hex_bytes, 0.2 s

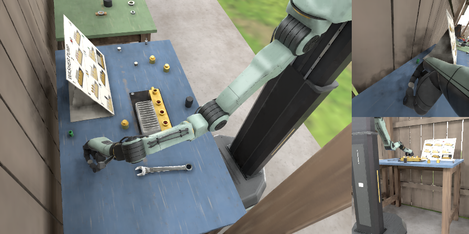R -236 939 445, -41 88 -24, -59 -5 81, 5, tips 23 38 128, 25 70 130, 8 53 80, -14 49 73. Base. Camera 1817, 9 80 60, 99 -11 0

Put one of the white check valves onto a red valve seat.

7CA70C6608067F2802FFF7FE80E7FC7FF7F07F88008017ED8008087E8800800800
